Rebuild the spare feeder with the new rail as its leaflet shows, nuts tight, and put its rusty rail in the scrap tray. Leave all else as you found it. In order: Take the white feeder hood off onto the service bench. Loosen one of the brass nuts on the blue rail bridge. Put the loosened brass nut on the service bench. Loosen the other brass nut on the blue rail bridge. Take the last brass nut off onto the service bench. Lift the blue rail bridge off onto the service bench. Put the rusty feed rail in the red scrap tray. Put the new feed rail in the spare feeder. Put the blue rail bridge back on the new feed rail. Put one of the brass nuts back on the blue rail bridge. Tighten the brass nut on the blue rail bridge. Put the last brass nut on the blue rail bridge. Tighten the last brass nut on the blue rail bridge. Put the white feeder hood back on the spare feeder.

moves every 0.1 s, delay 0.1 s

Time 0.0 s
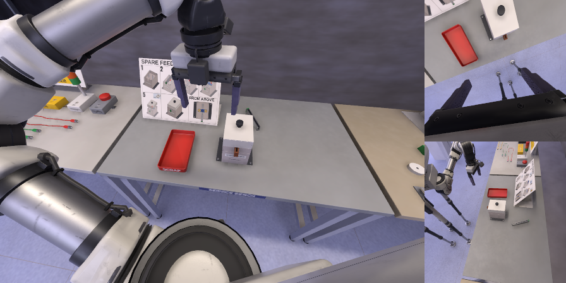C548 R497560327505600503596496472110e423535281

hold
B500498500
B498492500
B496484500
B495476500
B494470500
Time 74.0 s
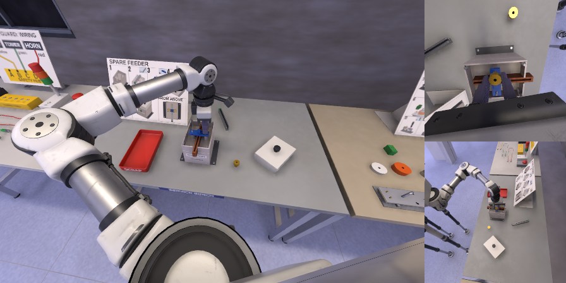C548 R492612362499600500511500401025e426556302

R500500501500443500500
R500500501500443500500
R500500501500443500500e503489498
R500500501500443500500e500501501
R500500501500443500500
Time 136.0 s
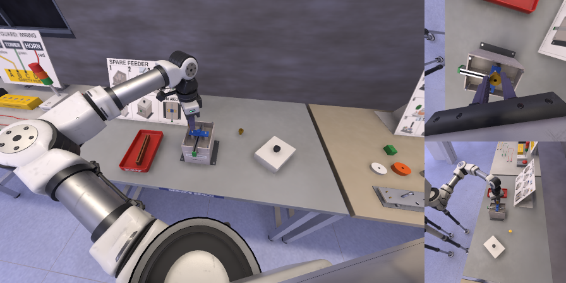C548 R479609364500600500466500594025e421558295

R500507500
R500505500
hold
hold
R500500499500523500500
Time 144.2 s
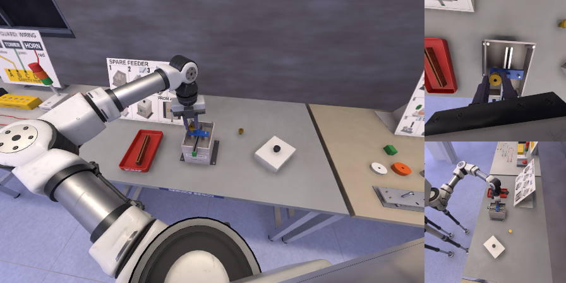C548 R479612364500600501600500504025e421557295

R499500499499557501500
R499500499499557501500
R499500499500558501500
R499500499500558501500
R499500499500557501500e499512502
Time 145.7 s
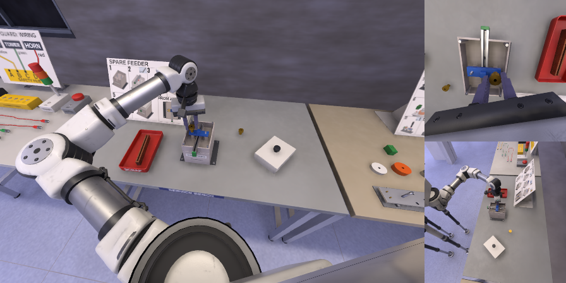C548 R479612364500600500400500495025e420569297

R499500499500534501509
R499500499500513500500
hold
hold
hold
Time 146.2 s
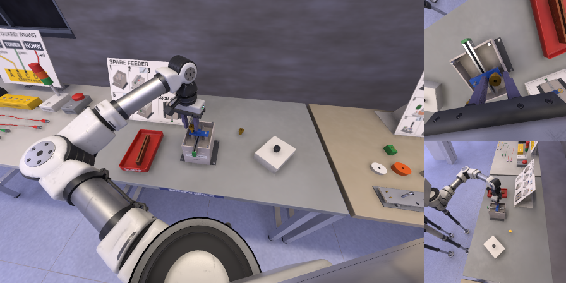C548 R479612364501600500407500536034e420571297

R500500501500496501500
R500500501500477500500e500485497
R500500500500456500500e500476495
R500499499500445500500
R501500500500444499500
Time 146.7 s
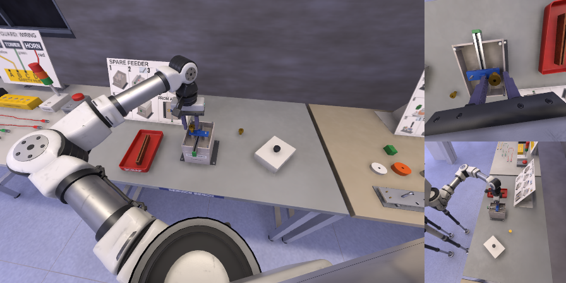C548 R478612364499600500400499493034e420565296

R500500501500443499500
R500500500500443500500
R500500500500443500500
R500500500500443499500
R500500500500443499500
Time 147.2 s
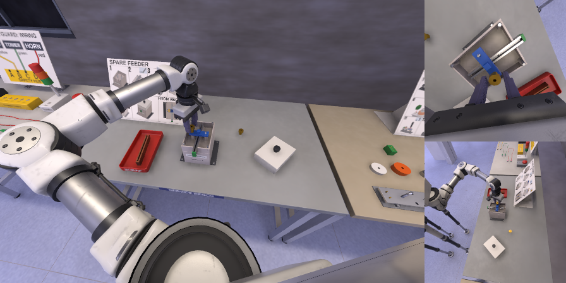C548 R479612364499600500456500410034e420559295

R500500499500444499500e501494498
R500499500500444500500
R500500500500443500500
R500500500500443499500
R500500500500443499500
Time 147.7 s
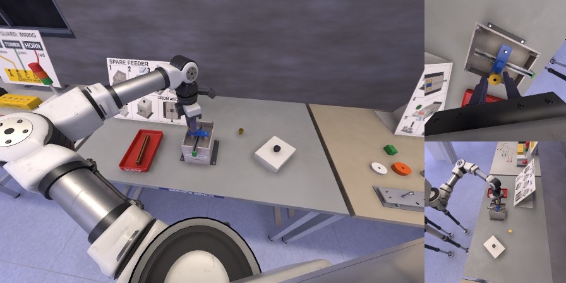C548 R479612364499600500555500417034e421553294

R500500500500443500500
R500500500500443500500e503490499
R500500500500443500500e501496499
R500500500500443499500e498506501
R500500500500443499500e498504500
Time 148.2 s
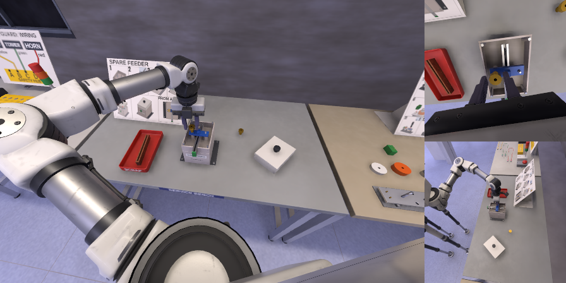C548 R478612364500600500600500507034e423548293

R500500500500443500500e500498499
R500500500500444500500e500502501
R500500500500444500500
R500500500500443500500e500501500
R500499500500443500500e499504501
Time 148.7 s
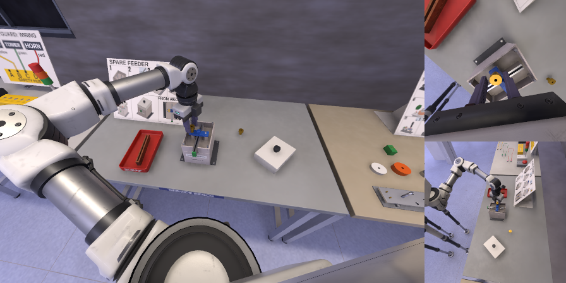C548 R478612364500600500545500589034e423549293

R500500500500443499500
R500500500500447500486
R500500500500466500500
R500500500500487500500
hold
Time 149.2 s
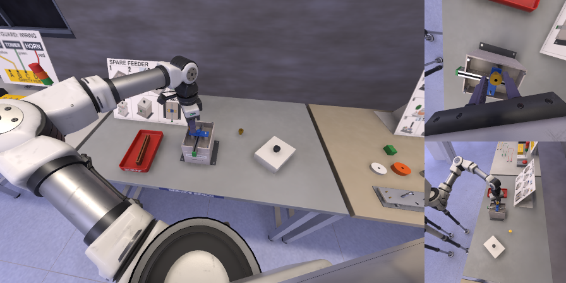C548 R478612364500600500465500594034e423546293

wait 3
R501500500500500500493
R501500500500500500504
hold
hold
R500500500500523500500
R500500500500546500500e495517503
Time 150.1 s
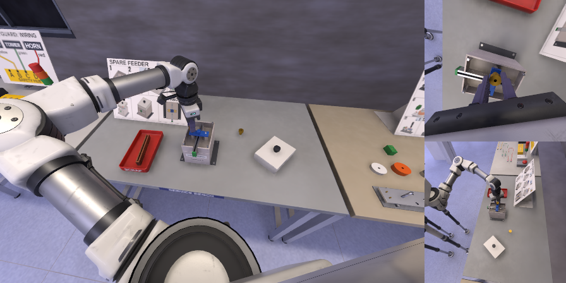C548 R478612364499600500464500593025e424546293

R500500499500556500500
R501500499500557500500
R501500499500558500500
R500500499500558500500
R500500499500557501500
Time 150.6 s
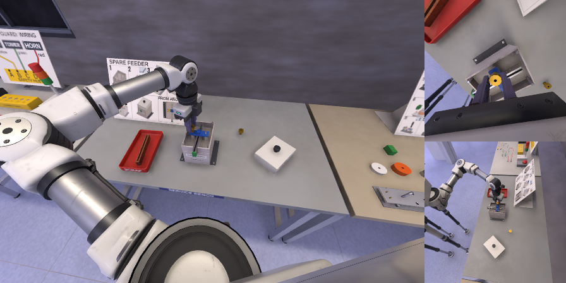C548 R479612364500600500555500583025e421554294

R500500498500557501500
R500500498500557501500
R500500498499557501500
R500500498499557501500
R499500498499557501500e499514503
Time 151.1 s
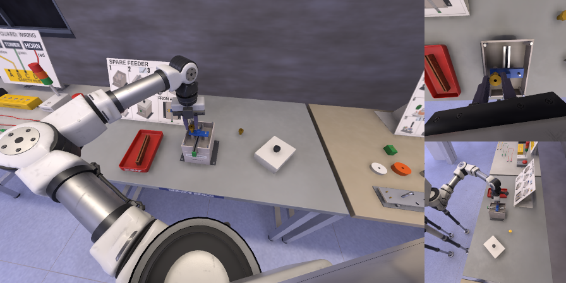C548 R479612364500600501600500494025e420560295

R499500498499557501500
R499500498500557501500
R499500499500557501500
R499500499500557501500
R499500499499558501500
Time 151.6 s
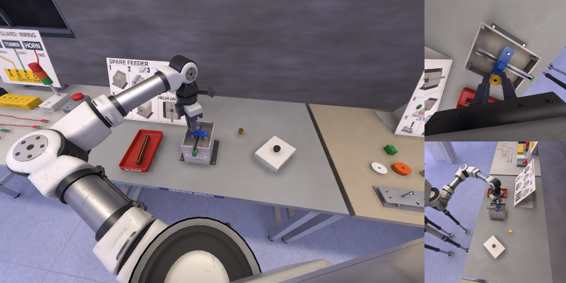C548 R479612364500600501545501411025e420565296

R498500499500557501500
R498500499500557501500e500495499
R499500499500557501500
R499500499500557501500
R499500499500557501500
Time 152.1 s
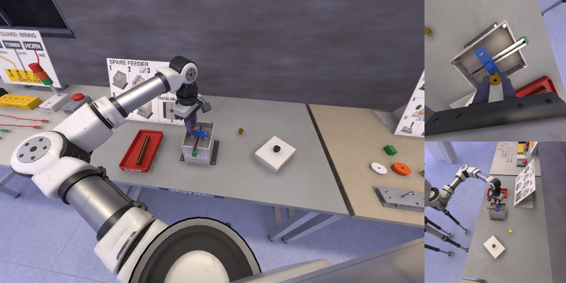C548 R479612364500600500444500417025e420567297

R499500500500557501500
R499500500500557501500e501494500
R499500500500557501500e500486497
R499500500500553501510
R499500500500533501500
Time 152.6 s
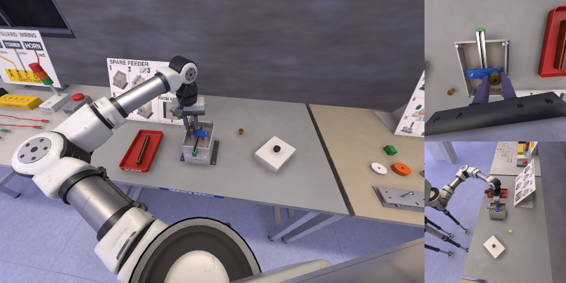C548 R479612364501600500400500507025e420567296

R499500500500513501500
hold
R500500500500496500500
R500500500500476500500
R500500500500455500500
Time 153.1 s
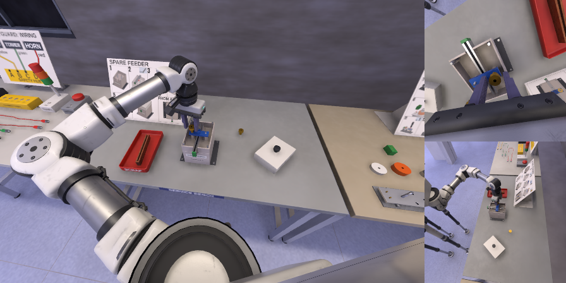C548 R478612364500600500406500534035e420567297

R501500500500445500500
R501500500500443499500
R500500500500443499500
R499500500500444500500
R500500500500444500500
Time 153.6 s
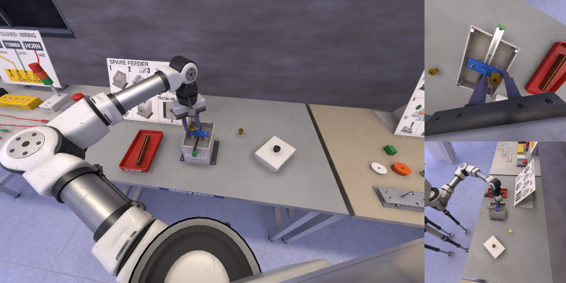C548 R479612364500600500417500444035e420562296

R501500500500443499500
R500500500500443499500
R500500500500443499500
R500500500500443500500
R500500500500443500500
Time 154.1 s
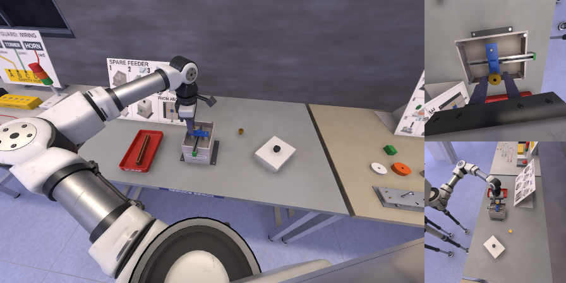C548 R479612364500600500506500400035e421556294

R500499500500443499500
R500499500500443499500
R500500500500443500500e502491498
R500500500500443500500e499503500
R500500500500444500500
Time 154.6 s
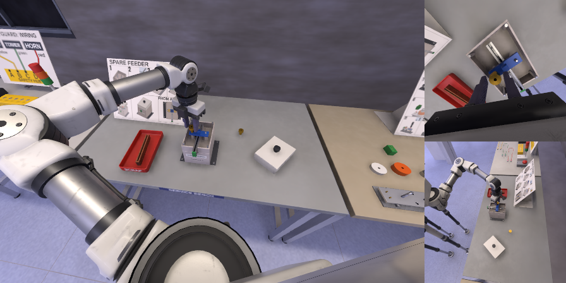C548 R479612364500600500590500456035e423549293

R500500500500444499500e501496499
R500500500500443500500e499502500
R500501500500443500500
R500500500500443500500e499501499
R500499500500443500500e498504500
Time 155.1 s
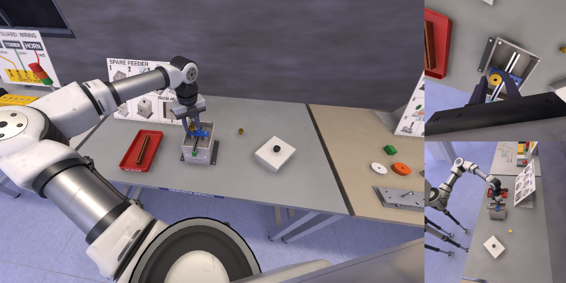C548 R479612364500600500583500555035e423549293

R500500500500443499500
R500500500500443499500e499502500
R500500500500443500500e499502500
R500501500500447500485
R500500500500466500500
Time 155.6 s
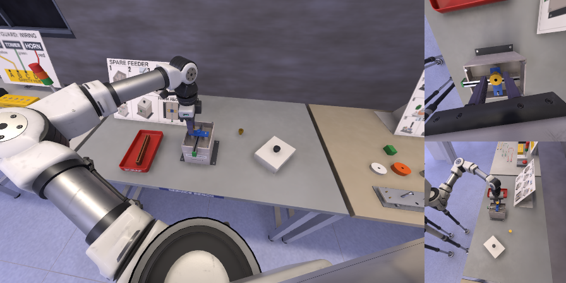C548 R479612364500600500494500600035e422550293

R500499500500487500500
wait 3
R500500499500500500494
hold
hold
R500500499500523500500
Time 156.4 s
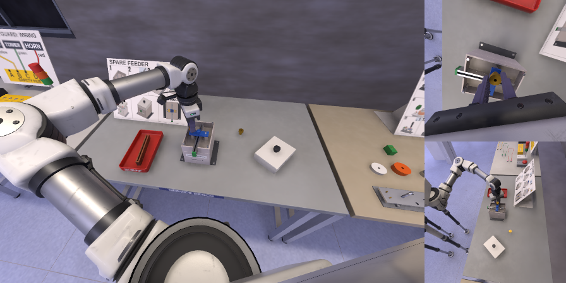C548 R479612364500600501464499593025e423547293

R500500499500547500500
R500500499500557500500
R500500499500557501500e496519504
R500500499500558501500
R500500499500558501500
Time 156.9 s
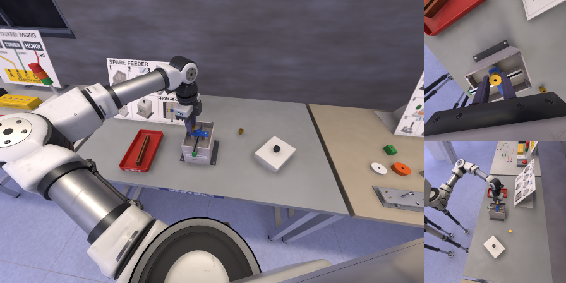C548 R478612364500600500546500589025e421553294

R500500499500558500500
R500500499500558500500
R500500499500558501500
R500500498500558501500
R499500498500558501500
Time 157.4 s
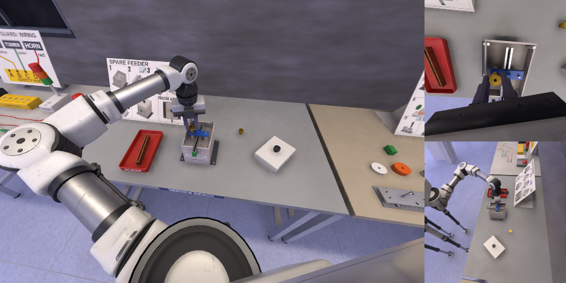C548 R479612364500600501600500505025e420560295

R499500498499558501500
R499500498499557501500
R499500499500557501500
R499500499500558501500
R499500499500558501500
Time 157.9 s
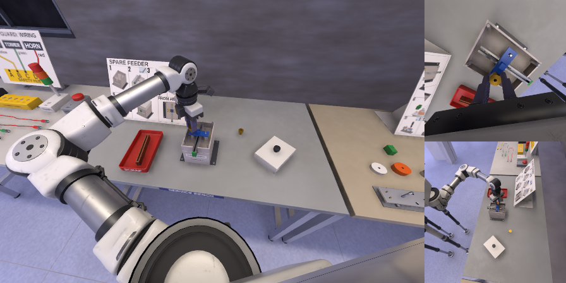C548 R479612364501600500554500416025e420565296

R499500499500558502500e501511504
R499500499500558502500e500499500
R499500499500558501500e499492497
R499500499500557501500
R499500499500557501500
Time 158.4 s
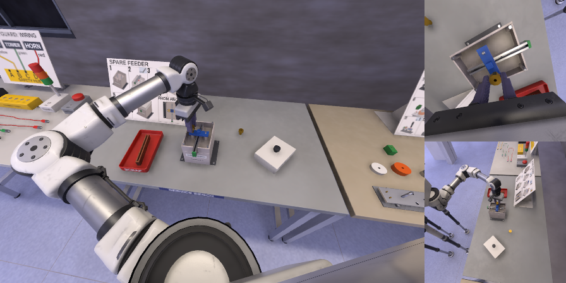C548 R479612364500600500454500411025e420567297

R499500499500558500500
R499500500500558500500
R499500500500557501500e500492498
R499500500501557501500
R499500500501553501510
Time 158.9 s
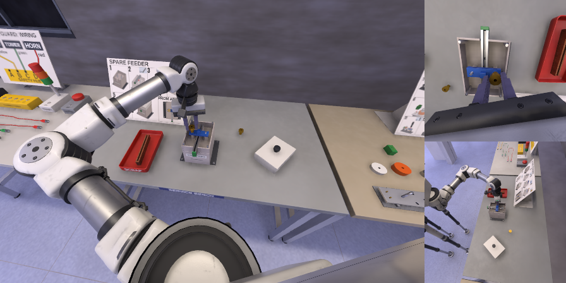C548 R479612364500600500400500496025e420567297

R499500500500534500500
hold
hold
R500500500500496501500
R500500500500477501500
